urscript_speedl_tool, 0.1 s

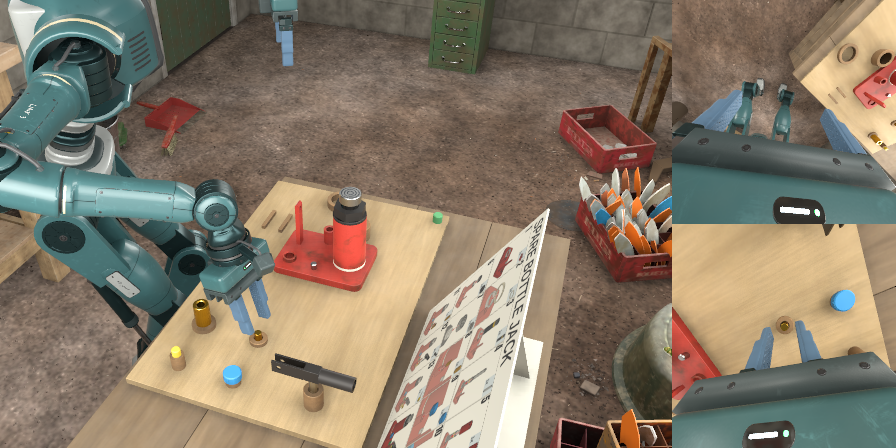R -128 766 746, 22 97 -14, -54 0 -84, 32. L -104 542 1285, 0 100 0, 17 0 -99, 110. Base. Camera 828, 0 61 79, 100 0 0

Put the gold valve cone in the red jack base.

speedl(in_tool([-0.005, 0.001, 0.015, 0.00, 0.00, 0.00]), a=5) # right
rq_move(181) # right
speedl(in_tool([0.000, 0.000, 0.000, 0.00, 0.00, 0.00]), a=5) # left
rq_move(0) # left
set_base([0.000, 0.000, 0.00])
